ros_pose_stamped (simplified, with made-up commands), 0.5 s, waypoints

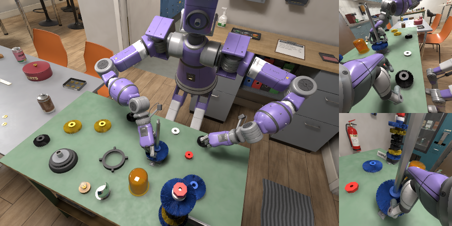R 501 5 58, -14 36 -92, 94 35 0, 30, tips 16 16 107, 16 77 108, 6 44 68, -10 41 62. L 337 221 51, -34 -20 -92, -50 86 0, 29, tips 16 -16 107, 16 -78 108, 6 -43 74, -10 -40 66. Base. Camera 948 197 776, -68 -23 -70, -39 92 8
right_pose: {position: {x: 0.5006, y: 0.0054, z: 0.0581}, orientation: {x: -0.558, y: -0.806, z: -0.113, w: 0.163}}
right_gripper: {position: 0.0301}
right_thumb: {thumb_x: 0.0163, thumb_y: 0.0158, thumb_z: 0.1070}
right_index: {index_x: 0.0160, index_y: 0.0773, index_z: 0.1076}
right_middle: {middle_x: 0.0061, middle_y: 0.0445, middle_z: 0.0681}
right_ring: {ring_x: -0.0099, ring_y: 0.0408, ring_z: 0.0616}
left_pose: {position: {x: 0.3375, y: 0.2210, z: 0.0506}, orientation: {x: 0.255, y: -0.945, z: 0.053, w: 0.197}}
left_gripper: {position: 0.0293}
left_thumb: {thumb_x: 0.0159, thumb_y: -0.0163, thumb_z: 0.1068}
left_index: {index_x: 0.0159, index_y: -0.0779, index_z: 0.1077}
left_middle: {middle_x: 0.0060, middle_y: -0.0433, middle_z: 0.0742}
left_ring: {ring_x: -0.0099, ring_y: -0.0399, ring_z: 0.0659}
base: {forward: 0.0000, left: 0.0000, turn_left: 0.000}

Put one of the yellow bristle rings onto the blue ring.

right_pose: {position: {x: 0.4974, y: -0.0228, z: 0.0739}, orientation: {x: -0.560, y: -0.804, z: -0.113, w: 0.163}}
right_gripper: {position: 0.0294}
right_thumb: {thumb_x: 0.0160, thumb_y: 0.0158, thumb_z: 0.1065}
right_index: {index_x: 0.0159, index_y: 0.0768, index_z: 0.1075}
right_middle: {middle_x: 0.0061, middle_y: 0.0439, middle_z: 0.0736}
right_ring: {ring_x: -0.0099, ring_y: 0.0405, ring_z: 0.0650}
left_gripper: {position: 0.0297}
left_thumb: {thumb_x: 0.0158, thumb_y: -0.0155, thumb_z: 0.1064}
left_index: {index_x: 0.0157, index_y: -0.0772, index_z: 0.1072}
left_middle: {middle_x: 0.0060, middle_y: -0.0438, middle_z: 0.0737}
left_ring: {ring_x: -0.0099, ring_y: -0.0400, ring_z: 0.0656}
base: {forward: -0.0001, left: -0.0002, turn_left: 0.000}
